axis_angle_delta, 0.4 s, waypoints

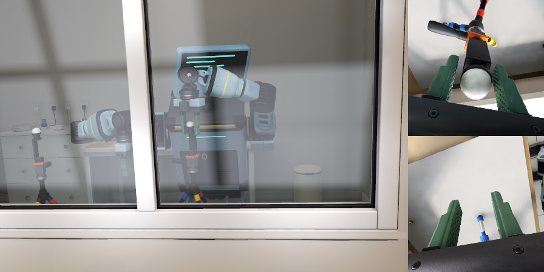R 433 -288 217, 0 -1 -100, -99 10 0, 38. L 475 -21 381, 0 0 -100, 40 92 0, 44. Base. Camera 2051 221 643, -98 -12 -17, -11 99 -4

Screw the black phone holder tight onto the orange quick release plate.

right position: 0.0 0.0 0.0
left position: 0.0 0.0 0.1; gripper: 3.6
base: 0.0 0.0 0.0
